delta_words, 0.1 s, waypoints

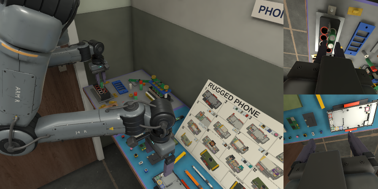R 47 571 389, 0 100 0, 51 0 -86, 94. L -245 613 946, 0 100 0, 86 0 51, 24. Base. Camera 1497, -1 60 80, 100 2 0

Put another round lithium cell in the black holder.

R right 0 L up 8 tipaway 0
